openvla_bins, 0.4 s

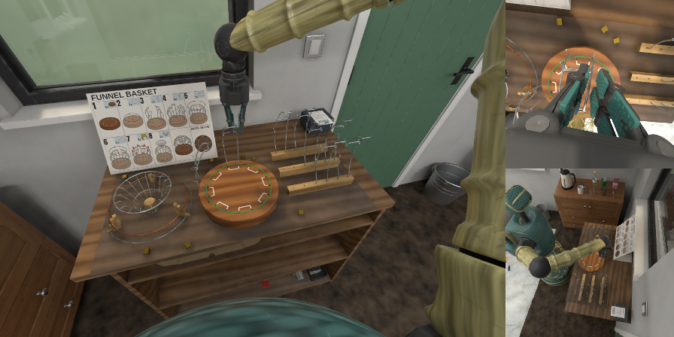R -53 -138 685, -1 71 70, 100 -3 4, 14. Base. Head -9 44. Camera 1459, 0 -71 -70

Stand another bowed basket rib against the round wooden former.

128 117 118 128 128 128 32 128 128 128 128 128
